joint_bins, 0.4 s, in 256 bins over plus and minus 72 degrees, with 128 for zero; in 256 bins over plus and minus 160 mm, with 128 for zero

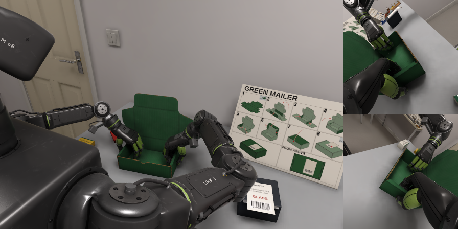R joints 67 21 -71 60 101 -73 -71, 530 -54 853, -1 1 -100, -20 98 1, 10, tips 15 37 123, 21 62 124, 4 63 124, -12 62 121, -28 63 110. L joints 55 41 -63 83 93 -62 -51, 503 145 837, 0 -2 -100, -19 98 -2, 37, tips 15 -21 124, 21 -73 126, 4 -73 125, -12 -74 122, -28 -75 109. Torso joints 425. Base. Camera -121 -380 1488, 77 40 -50, 45 -89 -1

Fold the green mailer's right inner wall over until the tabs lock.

128 128 128 129 128 128 129 1 128 129 129 128 127 128 128 126 129 128 126 127 129 125 128 128 128 128 128 128 128 128 104 128 128 128 128 128 128 128 128 128 128 128 128 128 128 128 128 128 128 128
